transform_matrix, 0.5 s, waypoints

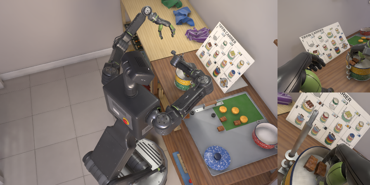R 556 23 908, 9 -1 -100, 90 -43 8, 20, tips 16 23 124, 15 71 125, 6 45 64, -10 42 57, -21 41 52. L 587 279 1069, -14 -44 -89, -77 62 -18, 60, tips 15 -9 125, 21 -85 125, 4 -84 125, -12 -85 122, -27 -87 109. Base. Camera -470 -662 2286, 38 47 -80, 74 -67 -4
right matrix: 0.427 0.900 0.087 0.556 0.904 -0.427 -0.011 0.023 0.028 0.084 -0.996 0.908; gripper: 0.020; thumb: 0.016 0.023 0.124; index: 0.015 0.071 0.125; middle: 0.006 0.045 0.064; ring: -0.010 0.042 0.057; little: -0.021 0.041 0.052
left matrix: -0.628 -0.766 -0.138 0.587 -0.656 0.616 -0.437 0.279 0.420 -0.184 -0.889 1.069; gripper: 0.060; thumb: 0.015 -0.009 0.125; index: 0.021 -0.085 0.125; middle: 0.004 -0.084 0.125; ring: -0.012 -0.085 0.122; little: -0.027 -0.087 0.109
base: 0.000 0.000 0.000

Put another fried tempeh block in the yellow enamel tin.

right matrix: 0.429 0.899 0.082 0.556 0.903 -0.430 -0.011 0.022 0.026 0.079 -0.997 0.904; gripper: 0.026; thumb: 0.016 0.018 0.124; index: 0.016 0.074 0.125; middle: 0.006 0.044 0.066; ring: -0.011 0.042 0.058; little: -0.021 0.039 0.054
left matrix: -0.631 -0.764 -0.132 0.587 -0.654 0.616 -0.439 0.278 0.417 -0.191 -0.888 1.069; thumb: 0.015 -0.009 0.124; middle: 0.004 -0.085 0.125; ring: -0.012 -0.086 0.122; little: -0.027 -0.086 0.109
